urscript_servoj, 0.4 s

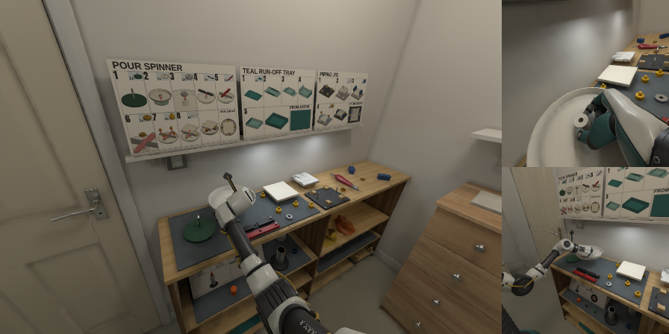R joints 37 15 74 -18 -59 96, 681 -428 117, 74 13 -66, 17 -99 0, 14, tips 15 26 124, 15 66 125, 7 45 63, -10 43 56, -22 42 51. Torso joints 345. Base. Head -38 24. Camera 85 -61 617, 71 -56 -44, -61 -79 2
servoj([0.6501, 0.2620, 1.2995, -0.3111, -1.0374, 1.6838])
rq_move(217)
set_thumb([0.015, 0.026, 0.124])
set_index([0.015, 0.066, 0.125])
set_middle([0.007, 0.045, 0.063])
set_ring([-0.010, 0.043, 0.056])
set_little([-0.022, 0.042, 0.051])
set_torso([0.345])
set_base([0.000, 0.000, 0.0000])
set_head([-0.6552, 0.4193])

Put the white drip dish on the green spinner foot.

servoj([0.6393, 0.1306, 1.4276, -0.3726, -1.1064, 1.6089])
rq_move(255)
set_thumb([0.017, 0.046, 0.118])
set_index([0.018, 0.046, 0.119])
set_middle([0.007, 0.044, 0.063])
set_base([0.000, 0.000, 0.0003])
